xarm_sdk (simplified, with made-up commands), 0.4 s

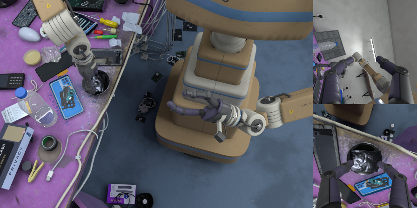R 281 -412 799, 0 0 -100, 96 27 0, 58, tips 0 -36 146, 0 38 146. L 370 -89 1023, 15 -86 50, -19 47 86, 55, tips 0 36 146, 0 -36 147. Camera 682 -30 1744, -36 -14 -92, -29 96 -4
right.set_servo_cartesian([281.0, -412.2, 799.2, 179.9, 0.1, 105.4])
right.set_gripper_position(388)
right.move_thumb(0.0, -35.9, 145.9)
right.move_index(0.0, 38.2, 146.4)
left.set_servo_cartesian([370.3, -89.5, 1023.3, 60.1, -5.2, 13.0])
left.set_gripper_position(370)
left.move_thumb(0.0, 35.9, 146.3)
left.move_index(0.0, -35.6, 146.5)

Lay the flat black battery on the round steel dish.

right.set_servo_cartesian([280.6, -412.1, 842.5, 180.0, 0.2, 105.4])
right.set_gripper_position(477)
right.move_thumb(0.0, -44.6, 145.9)
right.move_index(0.0, 43.1, 146.7)
left.set_servo_cartesian([370.1, -89.3, 1023.4, 60.1, -5.3, 13.0])
left.set_gripper_position(367)
left.move_thumb(0.0, 36.0, 146.5)
left.move_index(0.0, -35.8, 146.6)
